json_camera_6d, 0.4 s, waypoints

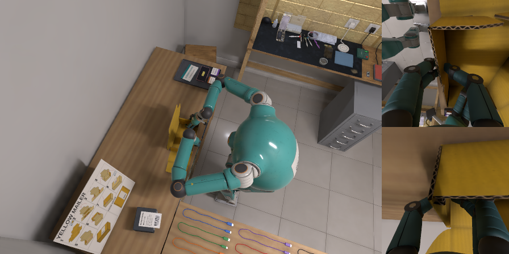R -17 -27 1698, -48 24 84, -27 88 -40, 9, tips 0 -8 144, 12 17 144, -12 18 145. L 20 102 1608, 12 25 96, -94 -29 19, 0, tips 0 3 144, 12 -11 147, -12 -9 146. Base. Camera 1510, 4 -47 -88
{"right": {"position": [-0.017, -0.027, 1.698], "rotation": [0.837, 0.416, 0.355, -0.265, 0.877, -0.401], "gripper": 0.009, "thumb": [0.000, -0.008, 0.144], "index": [0.012, 0.017, 0.144], "middle": [-0.012, 0.018, 0.145]}, "left": {"position": [0.020, 0.102, 1.608], "rotation": [-0.332, 0.923, -0.196, -0.936, -0.295, 0.194], "gripper": 0.000, "thumb": [0.000, 0.003, 0.144], "index": [0.012, -0.011, 0.147], "middle": [-0.012, -0.009, 0.146]}, "base": [0.000, 0.000, 0.000]}

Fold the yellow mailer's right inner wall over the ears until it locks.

{"right": {"position": [-0.018, -0.024, 1.698], "rotation": [0.839, 0.412, 0.355, -0.259, 0.877, -0.406], "gripper": 0.010, "thumb": [0.000, -0.006, 0.143], "index": [0.012, 0.023, 0.146], "middle": [-0.012, 0.018, 0.146]}, "left": {"position": [0.018, 0.103, 1.611], "rotation": [-0.335, 0.921, -0.197, -0.934, -0.299, 0.194], "gripper": 0.000, "thumb": [0.000, -0.024, 0.125], "index": [0.012, 0.015, 0.133], "middle": [-0.012, 0.015, 0.133]}, "base": [0.000, 0.000, -0.001]}
